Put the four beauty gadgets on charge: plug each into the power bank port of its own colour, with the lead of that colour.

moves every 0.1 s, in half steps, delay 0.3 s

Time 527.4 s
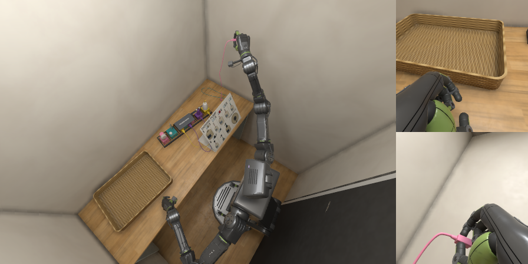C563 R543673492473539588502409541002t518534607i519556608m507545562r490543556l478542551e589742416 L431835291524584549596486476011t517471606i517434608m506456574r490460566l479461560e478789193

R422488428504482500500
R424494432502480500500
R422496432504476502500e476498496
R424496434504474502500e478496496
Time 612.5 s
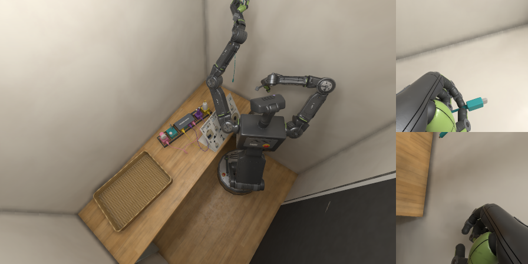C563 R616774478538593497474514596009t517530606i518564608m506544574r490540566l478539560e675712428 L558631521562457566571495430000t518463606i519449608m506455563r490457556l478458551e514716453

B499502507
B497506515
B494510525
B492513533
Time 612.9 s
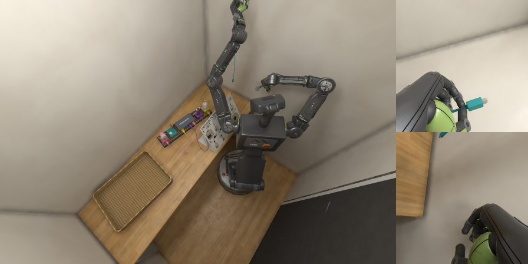C563 R616774478538593497474514596009t517530606i518564608m506544574r490540566l478539560e675712428 L558631521562457566571495430000t518463606i519449608m506455563r490457556l478458551e514716453

B490516542
B488519550
B487521557
B485523563
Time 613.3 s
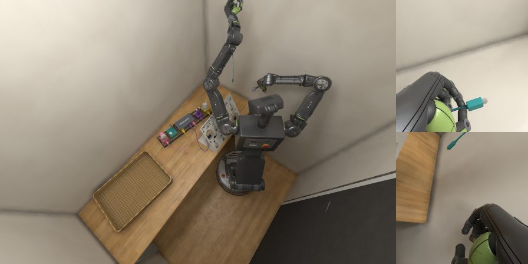C563 R606774478537593499467514594009t517530606i518564608m506544574r490540566l478539560e668712432 L546631517557457570576495435000t518463606i519449608m506455563r490457556l478458551e505716446

B484525568
B482527573
B481528577
B480529580
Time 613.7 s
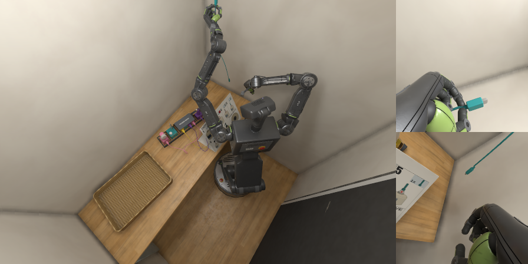C563 R581774474537593505452514587009t517530606i518564608m506544574r490540566l478539560e650712440 L514631503545457578585495448000t518463606i519449607m506455563r490457556l478458551e487716426

B480529582
B480530583
B480530582
B481529581
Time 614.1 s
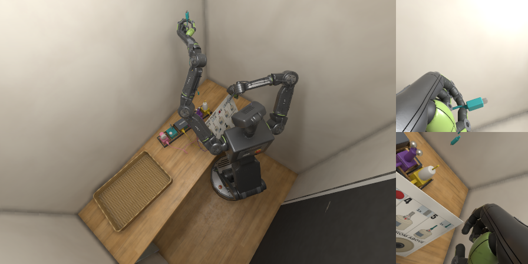C563 R548774463535593514434514574009t517530606i518564608m506544574r490540566l478539560e623712445 L477631476526457586595495469000t518463606i519449607m506455563r490457556l478458551e468716395

B481528579
B482528576
B483526571
B484524566
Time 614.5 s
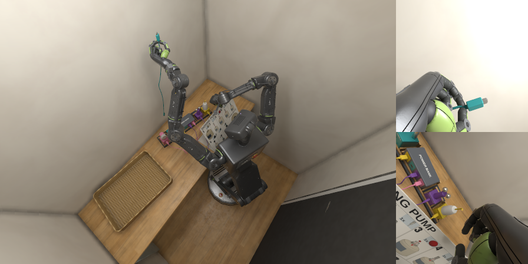C563 R517774443531593522418514555009t517530606i518564608m506544574r490540566l478539560e594712444 L444631438504457590600495493000t518463606i519449607m506455563r490457556l478458551e456716358

B485522560
B487520553
B490517545
B492514538
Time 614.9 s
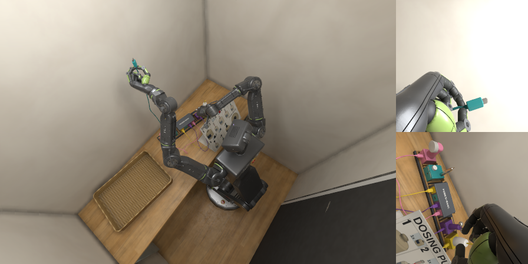C563 R494774419525592528408514537009t517530606i518564608m506544574r490540566l478539560e569712438 L424631399484457589599495515000t518463606i519449607m506455563r490457556l478458551e453716323

B494511529
B495507520
B497504511
hold
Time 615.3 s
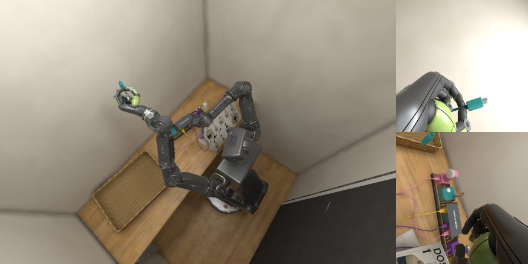C563 R482773402521593532404514523009t517530606i518564608m506544574r490540566l478539560e554712430 L416631371472457586596495529000t518463606i519449607m506455563r490457556l478458551e455716301

hold
hold
hold
hold
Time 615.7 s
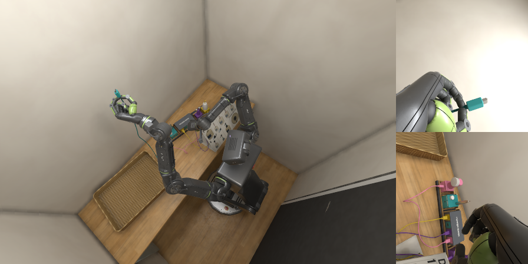C563 R480774396520593532403514519009t517530606i518564608m506544574r490540566l478539560e550712428 L415631364469457584594495532000t518463606i519449607m506455563r490457556l478458551e456716294

hold
hold
hold
hold
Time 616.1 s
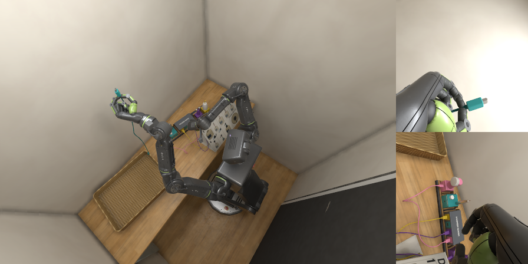C563 R479774397520593532403514519009t517530606i518564608m506544574r490540566l478539560e550712428 L415631365469457585594495532000t518463606i519449607m506455563r490457556l478458551e456717294

hold
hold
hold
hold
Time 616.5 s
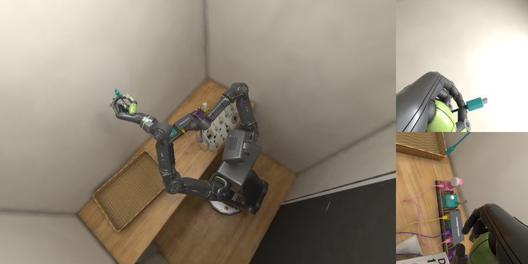C563 R480774397520593532403514519009t517530606i518564608m506544574r490540566l478539560e550712428 L415631364469457584594495532000t518463606i519449607m506455563r490457556l478458551e456716294

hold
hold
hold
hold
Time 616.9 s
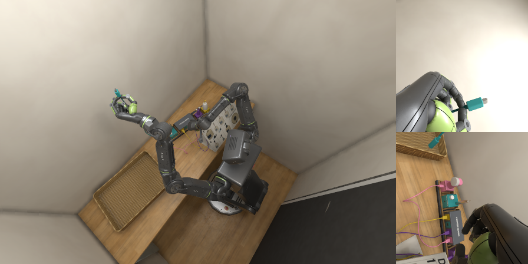C563 R480774397520593532403514519009t517530606i518564608m506544574r490540566l478539560e550712428 L415631364469457584594495532000t518463606i519449607m506455563r490457556l478458551e456716294

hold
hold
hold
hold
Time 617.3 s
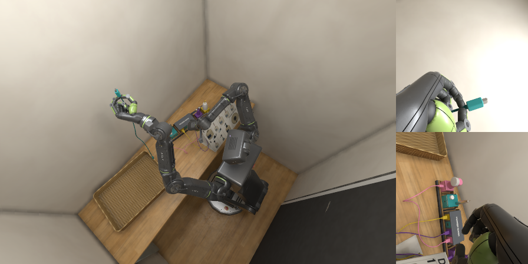C563 R480774397520593532403514519009t517530606i518564608m506544574r490540566l478539560e550712428 L415631364469457584594495532000t518463606i519449607m506455563r490457556l478458551e456716294

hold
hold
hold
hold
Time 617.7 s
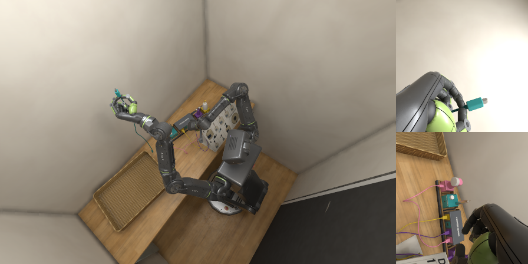C563 R480774397520593532403514519009t517530606i518564608m506544574r490540566l478539560e550712428 L415631364469457584594495532000t518463606i519449607m506455563r490457556l478458551e456716294

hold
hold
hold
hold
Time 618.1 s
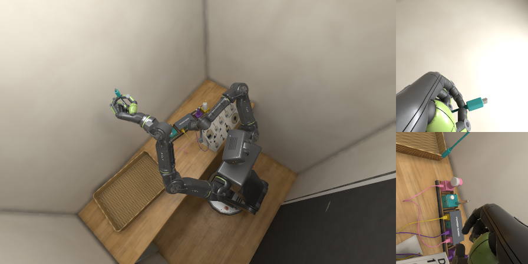C563 R480774397520593532403514519009t517530606i518564608m506544574r490540566l478539560e550712428 L415631364469457584594495532000t518463606i519449607m506455563r490457556l478458551e456716294

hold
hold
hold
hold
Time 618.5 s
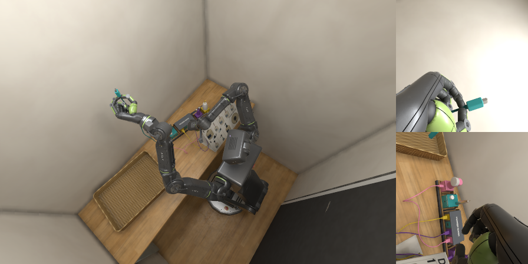C563 R480774397520593532403514519009t517530606i518564608m506544574r490540566l478539560e550712428 L415631364469457584594495532000t518463606i519449607m506455563r490457556l478458551e456716294

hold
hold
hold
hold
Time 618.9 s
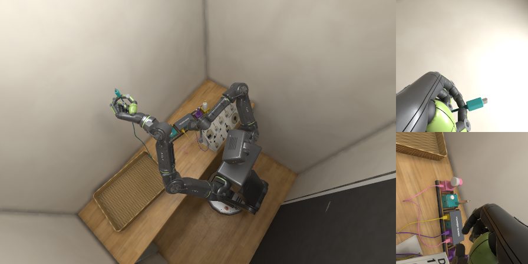C563 R480774397520593532403514519009t517530606i518564608m506544574r490540566l478539560e550712428 L415631364469457584594495532000t518463606i519449607m506455563r490457556l478458551e456716294

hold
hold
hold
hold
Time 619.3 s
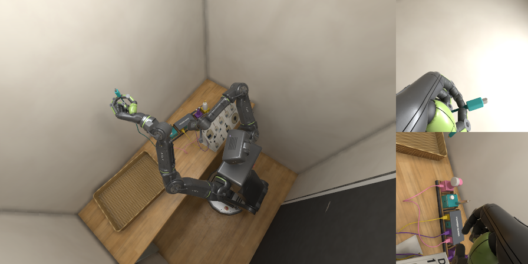C563 R480774397520593532403514519009t517530606i518564608m506544574r490540566l478539560e550712428 L415631364469457584594495532000t518463606i519449607m506455563r490457556l478458551e456716294

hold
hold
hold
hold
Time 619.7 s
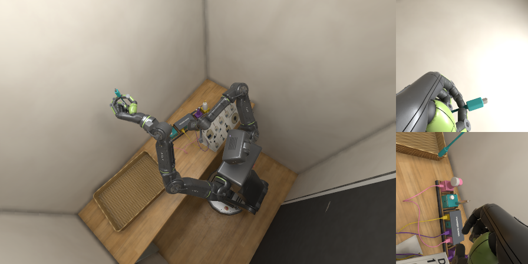C563 R480774397520593532403514519009t517530606i518564608m506544574r490540566l478539560e550712428 L415631364469457584594495532000t518463606i519449607m506455563r490457556l478458551e456716294

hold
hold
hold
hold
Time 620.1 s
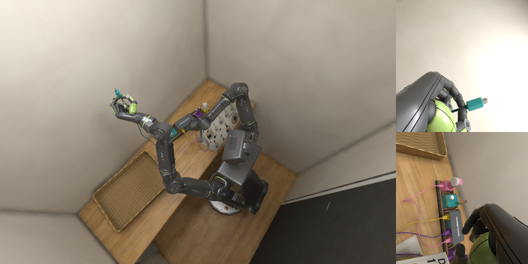C563 R480774397520593532403514519009t517530606i518564608m506544574r490540566l478539560e550712428 L415631364469457584594495532000t518463606i519449607m506455563r490457556l478458551e456716294

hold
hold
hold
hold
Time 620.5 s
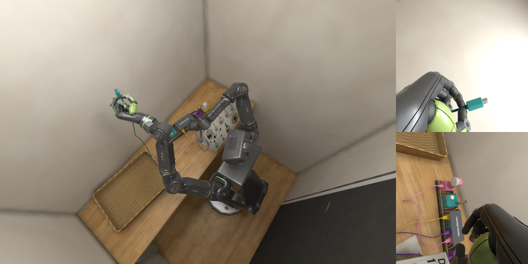C563 R480774397520593532403514519009t517530606i518564608m506544574r490540566l478539560e550712428 L415631364469457584594495532000t518463606i519449607m506455563r490457556l478458551e456716294

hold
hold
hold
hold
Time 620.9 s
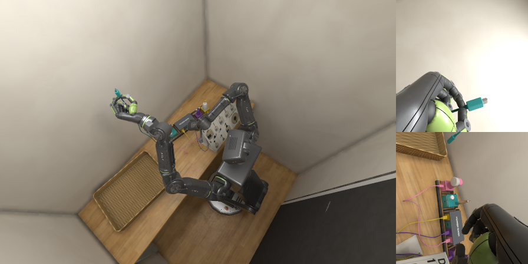C563 R480774397520593532403514519009t517530606i518564608m506544574r490540566l478539560e550712428 L415631364469457584594495532000t518463606i519449607m506455563r490457556l478458551e456716294

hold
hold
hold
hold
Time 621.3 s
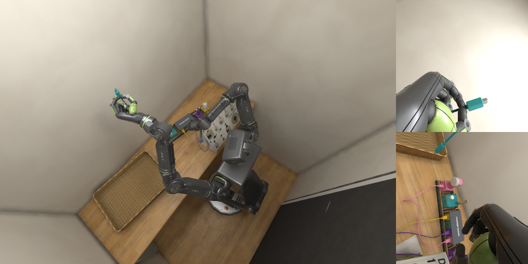C563 R480774397520593532403514519009t517530606i518564608m506544574r490540566l478539560e550712428 L415631364469457584594495532000t518463606i519449607m506455563r490457556l478458551e456716294

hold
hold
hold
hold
